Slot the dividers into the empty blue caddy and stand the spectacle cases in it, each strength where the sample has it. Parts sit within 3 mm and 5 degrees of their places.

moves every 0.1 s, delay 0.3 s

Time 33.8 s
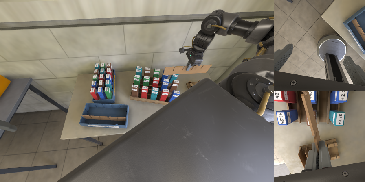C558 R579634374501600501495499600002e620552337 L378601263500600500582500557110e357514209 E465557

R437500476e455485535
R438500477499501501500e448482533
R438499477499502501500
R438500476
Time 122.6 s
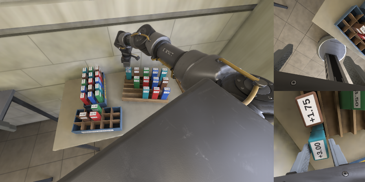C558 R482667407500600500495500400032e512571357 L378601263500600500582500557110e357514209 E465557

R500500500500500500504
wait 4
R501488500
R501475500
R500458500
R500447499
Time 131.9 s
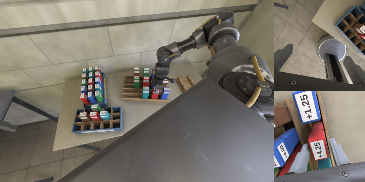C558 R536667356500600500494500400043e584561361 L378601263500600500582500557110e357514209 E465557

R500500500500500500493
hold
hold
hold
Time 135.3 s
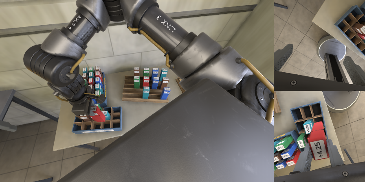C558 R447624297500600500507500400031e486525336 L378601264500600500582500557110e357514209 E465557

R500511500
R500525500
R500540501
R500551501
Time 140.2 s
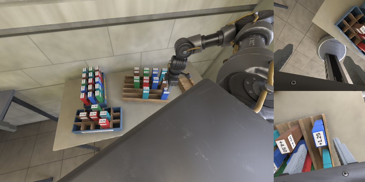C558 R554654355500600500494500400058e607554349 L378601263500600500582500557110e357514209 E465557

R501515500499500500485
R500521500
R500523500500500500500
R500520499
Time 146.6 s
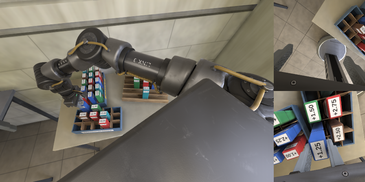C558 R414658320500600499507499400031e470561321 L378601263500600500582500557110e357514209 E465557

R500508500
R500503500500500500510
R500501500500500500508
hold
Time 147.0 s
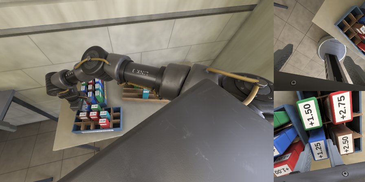C558 R414667320500600500507500400031e469569318 L378601263500600500582500557110e357514209 E465557

hold
hold
hold
hold
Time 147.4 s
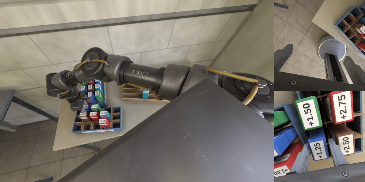C558 R414668320500600499507499400039e469569318 L378601263500600500582500557110e357514209 E465557

hold
R501488500
R501477500500500500519
R505470503
R513470506
R529473514
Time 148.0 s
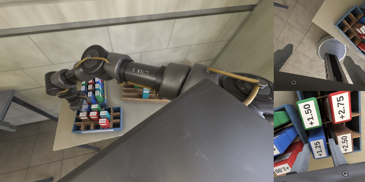C558 R415663320500600500507500400039e470565320 L378601263500600500582500557110e357514209 E465557

R544479521500501500500
R553484527
R556488528499502500500
R558491528499502499500
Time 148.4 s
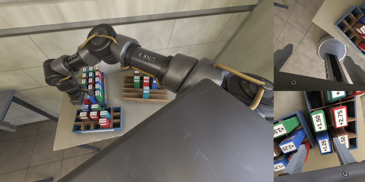C558 R426652326500600500506500400058e480555336 L378601264500600500582500557110e357514209 E465557

R557493527499502499500
R558494527500502499500
R557495528500502500500
R557496528500502500500e554492522
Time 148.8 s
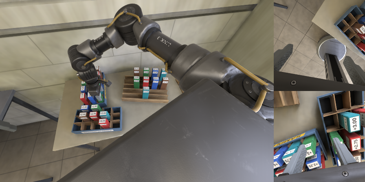C558 R449647337500600500504500400058e501551353 L378601263500600500582500557110e357514209 E465557

R558498528500502499500e554493518
R557498528500502499500e556494515
R556499527500502499500e558495512
R556500527500502500500e557496507
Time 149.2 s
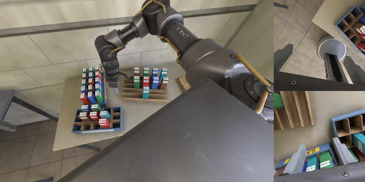C558 R477645351500600500500500400058e525547364 L378601263500600500582500557110e357514209 E465557

R557501527500502500500
R556502527500502500500
R557504528500502499500
R557505528500502499500
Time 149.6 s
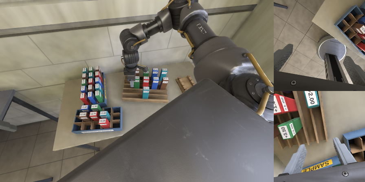C558 R498645361500600500498500400058e551546367 L378601263500600500582500557110e357514209 E465557

R556507528500502500500
R552511525
R545514522e535512490 Le500500500
R532515515500501499500e523512494
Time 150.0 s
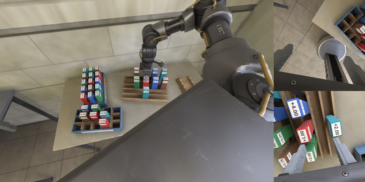C558 R522648373500600500495500400058e574547364 L378601263500600500582500557110e357514209 E465557

R518514509
R507509504
hold
hold
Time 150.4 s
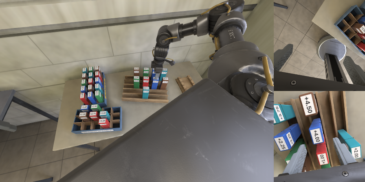C558 R536654380500600500494500400058e584552361 L378601263500600500582500557110e356514209 E465557

hold
R500508500
R499516500500499501485
R499522500
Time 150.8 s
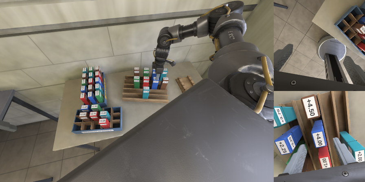C558 R537655380500600500494500400058e585552361 L378601263500600500582500557110e357514209 E465557

R500523500500500500500
R500520500
R500514500
R500508500
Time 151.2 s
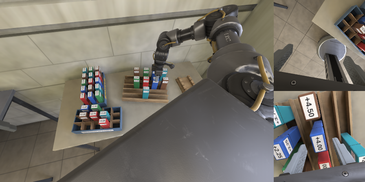C558 R537663380500600500494500400043e583557362 L378601263500600500582500557110e357514209 E465557

hold
hold
R500499499500500500484
hold
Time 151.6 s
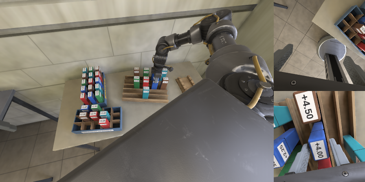C558 R537667380500600500494500400043e581559362 L378601263500600500582500557110e357514209 E465557

hold
R500500500
hold
R500500500500500500493
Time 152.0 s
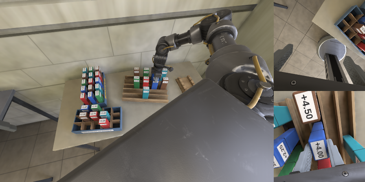C558 R537667380500600500494500400031e581559362 L378601263500600500582500557110e357514209 E465557

R500500500500500500504
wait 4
R500489500
R500476500
R500460500
R500448499
R500440499500500500500e513469494
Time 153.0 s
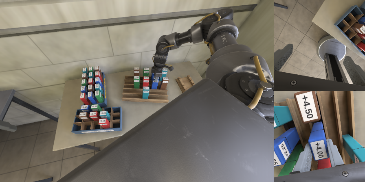C558 R537662380500600500494500400031e583557361 L378601263500600500582500557110e357514209 E465557

R500438500e510468494
R500440500e508471494
R499445499e503472495
R494456495500501499500e497473497
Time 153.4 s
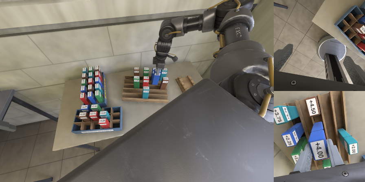C558 R537638380499600500494500400031e589544359 L378601263500600500582500557110e357514209 E465557

R485466489500503499500e490471499
R472476478500513500500e479472502
R460481468500523500500
R456487464500532500500
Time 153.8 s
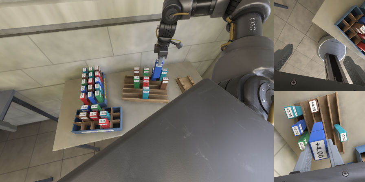C558 R534619378500600500492500400031e588533357 L378601263500600500582500557110e357514209 E465557

R455491465500538500500e459484508
R456494466500541501500e455480505
R457495466500541501500e454482503
R458496465499540501500e453489502
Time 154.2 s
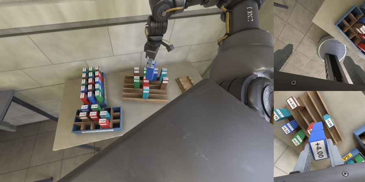C558 R517613364501600501451501413031e574525361 L378601264500600500582500557110e357514209 E465557

R458497465499540501500
R457497465500541500500
R457499466500541500500
R457499467500541501500
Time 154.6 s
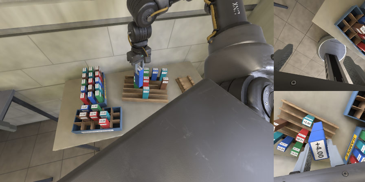C558 R496611347500600500408500462031e553519362 L378601263500600500582500557110e357514209 E465557

R457500466500541501500e448497489
R458501465500541500500e447498486
R458501465500541500500e448501484
R457502465500541501500e450504482
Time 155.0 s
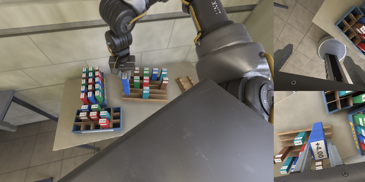C558 R478611333501600500402500520031e530518359 L378601263500600500582500557110e357514209 E465557

R457503466500541501500
R457504466500541501500
R457505466500541501500
R458507466500540501500e456507470
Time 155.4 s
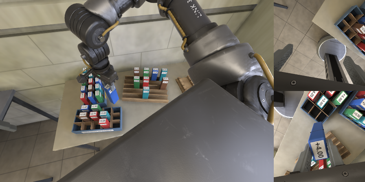C558 R459612318501600500431500572031e508519351 L378601263500600500582500557110e357514209 E465557

R458510465500538500500e457502464
R458514466500530500500e459508464
R462517469500520501500e464516468
R476519480500510501500
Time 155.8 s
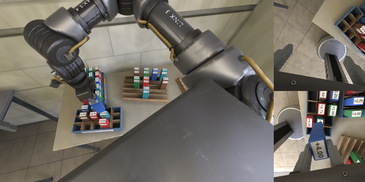C558 R443615305501600500475500597031e489522338 L378601263500600500582500557110e357514209 E465557

R490519492
R498512500
hold
hold
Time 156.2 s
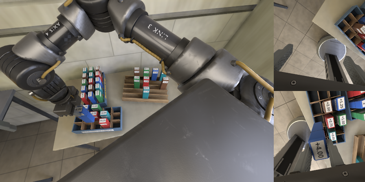C558 R432623296501600500493500600031e478529329 L378601264500600500582500557110e358514209 E465557

hold
hold
hold
R501511500501500500500
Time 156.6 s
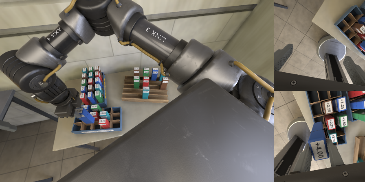C558 R432624296500600500493500600031e477530329 L378601263500600500582500557110e357514209 E465557

R501524501
R501540500
R500552500
R500559500e492543496
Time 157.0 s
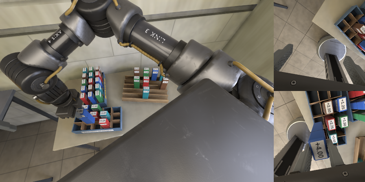C558 R432631296500600501493499600031e476534329 L378601263500600500582500557110e357514209 E465557

R500559500e493543495
R500552500e497545496
R501542499e501545498
R501528500e504535500
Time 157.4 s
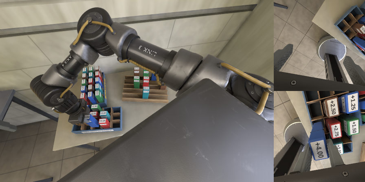C558 R432653296501600500493500600031e473551327 L378601263500600500582500557110e357514209 E465557

R501518500e505522501
R501509500
R500503500500500500510
R500500500500500500508
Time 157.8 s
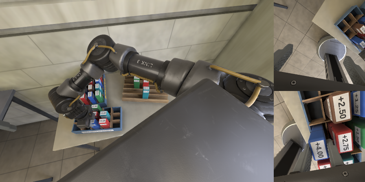C558 R432667296500600500493500600031e474566327 L378601263500600500582500557110e357514209 E465557

hold
R500500500
hold
hold
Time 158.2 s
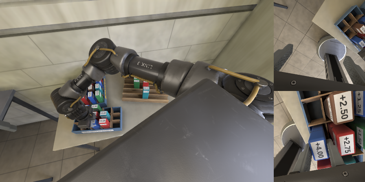C558 R432668296500600501493499600039e474567327 L378601264500600500582500557110e357514209 E465557

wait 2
R500489500
R501478501
R505471503
R511468508500500500519
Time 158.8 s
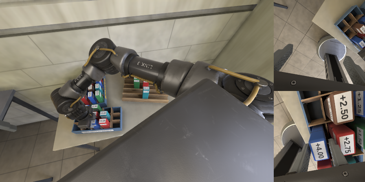C558 R432666296500600501493499600039e474566327 L378601263500600500582500557110e357514209 E465557

R524471517
R538476527500501500500e530479536
R546483533e538482539 Le500501500
R550487536500502500500e543485540
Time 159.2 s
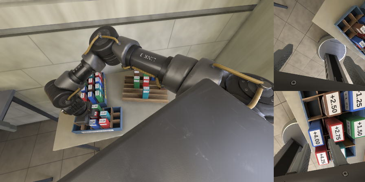C558 R437653300500600501493499600050e479557335 L378601264500600500582500557110e357514209 E465557

R550491535
R549493535499502499500
R549495535499502499500
R549496535500502499500
